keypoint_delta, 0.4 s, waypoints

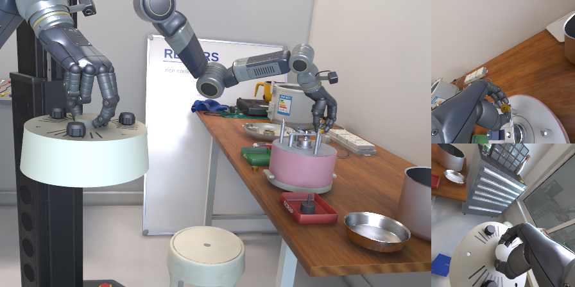R -189 154 631, 0 100 0, 89 0 -45, 32, tips 14 23 124, 23 69 125, 6 71 125, -10 43 56, -22 42 51. L 355 274 1220, -1 100 0, -84 0 -54, 15, tips 15 -33 124, 23 -62 125, 6 -62 125, -10 -40 62, -21 -39 56. Base. Camera 460, 2 28 96, 100 -9 0

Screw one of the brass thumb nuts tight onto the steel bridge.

R500499501513501493488501506t502527491i498488497m500487496r500500500l501499501 L500501502508499521489499476t501493498i500503499m500504499r500500496l500500497 B500500500
